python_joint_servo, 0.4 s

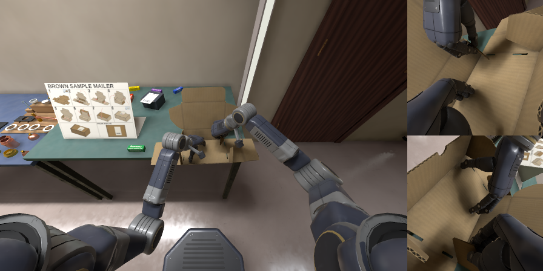R joints 30 58 -68 82 56 -73 -54, 571 -95 846, 39 -27 -88, 10 96 -25, 0, tips 14 41 124, 21 55 127, 4 50 124, -13 47 122, -28 49 109. L joints -18 20 1 94 9 -76 -15, 510 31 795, 4 0 -100, -84 54 -4, 96, tips 15 14 122, 21 -106 124, 4 -107 125, -12 -107 121, -28 -103 103. Torso joints 523. Base. Head 0 49. Camera 106 -1 1382, 66 0 -75, 0 -100 0
right.servo_j([0.521, 1.010, -1.186, 1.433, 0.974, -1.267, -0.944])
right.gripper.move(0.000)
right.move_thumb(0.014, 0.041, 0.124)
right.move_index(0.021, 0.055, 0.127)
right.move_middle(0.004, 0.050, 0.124)
right.move_ring(-0.013, 0.047, 0.122)
right.move_little(-0.028, 0.049, 0.109)
left.servo_j([-0.309, 0.355, 0.012, 1.638, 0.157, -1.330, -0.270])
left.gripper.move(0.096)
left.move_thumb(0.015, 0.014, 0.122)
left.move_index(0.021, -0.106, 0.124)
left.move_middle(0.004, -0.107, 0.125)
left.move_ring(-0.012, -0.107, 0.121)
left.move_little(-0.028, -0.103, 0.103)
torso.move(0.523)
base.move(0.000, 0.000, 0.000)
head.move(-0.001, 0.850)

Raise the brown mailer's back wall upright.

right.servo_j([0.516, 0.940, -1.138, 1.428, 0.922, -1.238, -0.708])
right.move_thumb(0.014, 0.074, 0.107)
right.move_index(0.018, 0.027, 0.113)
right.move_middle(0.004, 0.047, 0.123)
right.move_ring(-0.012, 0.042, 0.119)
left.servo_j([-0.306, 0.336, 0.014, 1.605, 0.167, -1.294, -0.284])
left.gripper.move(0.090)
left.move_thumb(0.016, 0.008, 0.123)
left.move_middle(0.004, -0.110, 0.125)
left.move_little(-0.028, -0.104, 0.103)
torso.move(0.522)
head.move(-0.003, 0.849)
